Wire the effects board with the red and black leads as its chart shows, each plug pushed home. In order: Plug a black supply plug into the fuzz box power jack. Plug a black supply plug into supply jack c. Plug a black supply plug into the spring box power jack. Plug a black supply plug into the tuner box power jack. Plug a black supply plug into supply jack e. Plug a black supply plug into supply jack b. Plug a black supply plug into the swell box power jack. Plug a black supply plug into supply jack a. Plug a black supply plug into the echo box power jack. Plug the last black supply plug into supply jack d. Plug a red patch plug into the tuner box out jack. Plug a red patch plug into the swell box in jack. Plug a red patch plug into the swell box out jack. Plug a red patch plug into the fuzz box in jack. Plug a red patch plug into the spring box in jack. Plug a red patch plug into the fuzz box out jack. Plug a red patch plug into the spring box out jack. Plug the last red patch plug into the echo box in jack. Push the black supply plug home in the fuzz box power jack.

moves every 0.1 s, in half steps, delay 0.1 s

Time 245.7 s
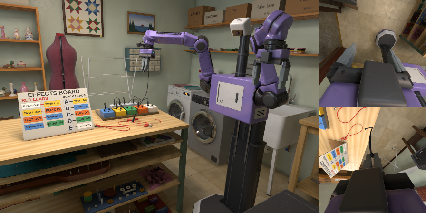C515 R475531600485595474587500451011e566487601 L599528443500600500451500587094e624485522

hold
hold
hold
hold
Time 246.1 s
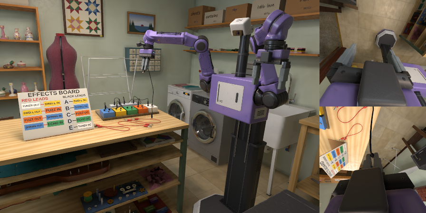C515 R475531601485595474587500451011e566487601 L599528443500600500451500587094e624485522

hold
hold
hold
hold
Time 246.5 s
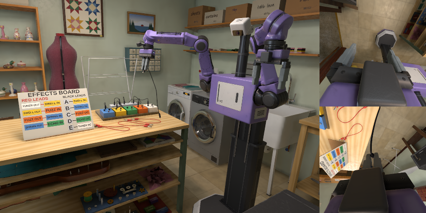C515 R475531600485595474587500451011e566487601 L599528443500600500451500587094e624485522

hold
hold
hold
hold
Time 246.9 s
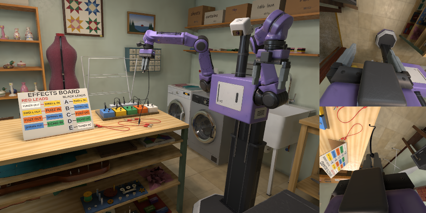C515 R475531600485595474587500451011e566487601 L599528443500600500451500587094e624485522

hold
hold
hold
hold
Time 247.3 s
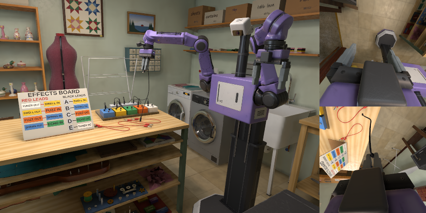C515 R475531600485595474587500451011e566487601 L599528443500600500451500587094e624485522

hold
hold
hold
hold
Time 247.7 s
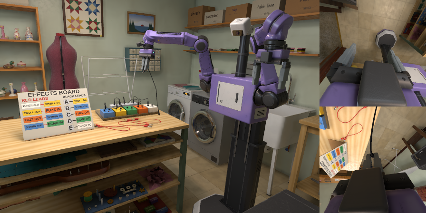C515 R475531601485595474587500451011e566487601 L599528443500600500451500587094e624485522

hold
hold
hold
hold
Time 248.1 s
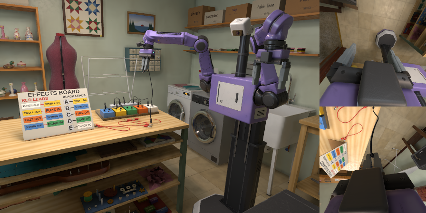C515 R475531600485595474587500451011e566487601 L599528443500600500451500587094e624485522

hold
R506506506
R516512516
R532524531
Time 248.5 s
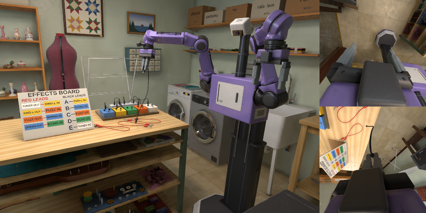C515 R476531601485595474587500451011e566487601 L599528443500600500451500587094e624485522

R548534547
R561544559
R568552567
R564552562e535494496
